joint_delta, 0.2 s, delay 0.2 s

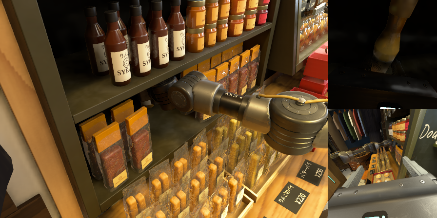R joints 72 42 -35 118 -46 20 -88, 481 -76 260, 6 100 -7, 100 -6 4, 110. L joints 88 42 -83 39 -27 20 -104, 853 471 74, 87 -33 -35, -35 -94 0, 47. Torso joints 525. Camera 266 942 476, 61 -57 -55, -71 -71 -4

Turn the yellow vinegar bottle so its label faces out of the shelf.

R500501501501500500500500 L484537524585512402529490
